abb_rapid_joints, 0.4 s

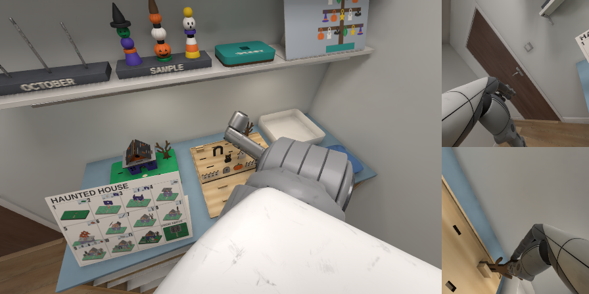R joints -10 39 14 92 -8 -66 22, 380 -779 927, -29 -51 -81, 81 -58 8, 0, tips 17 39 134, 17 60 136, 6 47 80, -11 43 71. L joints -10 52 -20 132 -7 -50 57, 520 354 1042, 46 0 -89, -89 1 -46, 104, tips 9 10 133, 25 -112 135, 6 -113 135, -11 -113 131. Torso joints 872. Base. Head -58 47. Camera 95 -68 1570, 36 -58 -73, -85 -53 0
T_ROB_R: MoveAbsJ [-10.0,38.7,14.4,91.5,-8.1,-65.5,22.5], vmax, fine, tool0;
T_ROB_R: g_MoveTo 0.0;
T_ROB_R: Set_thumb [16.7,39.4,134.2];
T_ROB_R: Set_index [17.5,59.5,136.0];
T_ROB_R: Set_middle [6.5,47.1,79.9];
T_ROB_R: Set_ring [-10.6,43.4,71.3];
T_ROB_L: MoveAbsJ [-10.2,52.0,-19.7,132.3,-7.2,-49.7,57.4], vmax, fine, tool0;
T_ROB_L: g_MoveTo 103.7;
T_ROB_L: Set_thumb [8.8,9.9,133.1];
T_ROB_L: Set_index [24.9,-112.4,134.9];
T_ROB_L: Set_middle [6.5,-112.6,135.3];
T_ROB_L: Set_ring [-11.3,-113.1,131.3];
Set_torso [871.6];
Set_base [0.0,0.0,0.0];
Set_head [-58.1,47.0];

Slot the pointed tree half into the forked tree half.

T_ROB_R: MoveAbsJ [-10.1,39.1,14.7,92.4,-7.6,-66.4,22.1], vmax, fine, tool0;
T_ROB_R: Set_thumb [19.2,66.6,122.1];
T_ROB_R: Set_index [22.6,32.2,121.6];
T_ROB_R: Set_middle [6.5,47.1,75.9];
T_ROB_R: Set_ring [-10.6,43.4,68.3];
T_ROB_L: MoveAbsJ [-10.3,52.0,-19.7,132.3,-7.2,-49.6,57.4], vmax, fine, tool0;
Set_base [-0.1,-0.1,0.0];
